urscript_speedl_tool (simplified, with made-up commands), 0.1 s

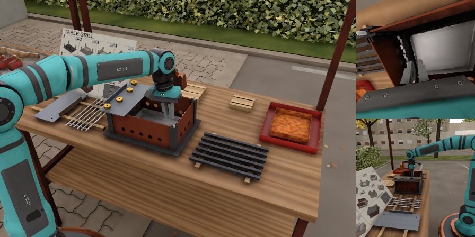R -35 690 975, 13 99 -6, -90 14 40, 13. Base. Camera 796, 0 59 81, 100 0 0

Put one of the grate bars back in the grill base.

speedl(in_tool([0.001, -0.020, -0.116, 0.00, 0.00, 0.00]), a=5)
rq_move(225)
set_base([0.000, 0.000, 0.00])
